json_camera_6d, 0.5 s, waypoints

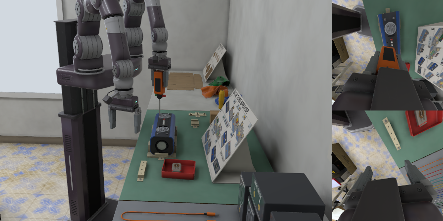R -155 63 1291, -1 94 34, 92 14 -36, 94. L -29 -125 1595, 0 94 34, 93 12 -34, 46. Base. Camera 697, 1 -94 -33
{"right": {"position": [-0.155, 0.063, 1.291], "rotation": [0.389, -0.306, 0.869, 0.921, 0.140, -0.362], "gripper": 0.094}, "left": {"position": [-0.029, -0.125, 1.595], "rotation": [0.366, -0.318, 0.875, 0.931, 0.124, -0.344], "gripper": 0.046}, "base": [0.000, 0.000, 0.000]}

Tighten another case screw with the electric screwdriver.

{"right": {"position": [-0.156, 0.063, 1.291], "rotation": [0.388, -0.305, 0.869, 0.921, 0.140, -0.362], "gripper": 0.094}, "left": {"position": [-0.026, -0.150, 1.692], "rotation": [0.396, -0.322, 0.860, 0.918, 0.134, -0.373], "gripper": 0.036}, "base": [0.000, 0.000, 0.000]}
